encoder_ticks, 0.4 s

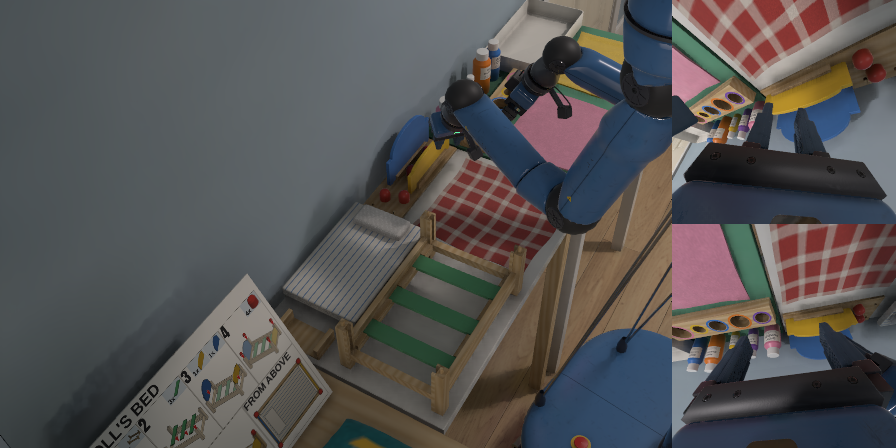R joints -21 0 113 -6 -84 10, 511 -73 160, 49 8 -87, -17 99 0, 94. L joints -15 12 93 10 -78 -19, 581 41 130, 39 -28 -88, 57 82 -1, 32. Torso joints 741. Base. Camera -254 1136 1312, 52 -46 -72, -72 -68 -9
1808,2048,3336,1983,1094,2166,94,1875,2185,3108,2159,1159,1831,32,741,0,0,2048

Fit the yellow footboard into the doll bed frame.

1809,2048,3336,1984,1094,2166,94,1874,2211,3055,2173,1197,1803,32,741,0,0,2048
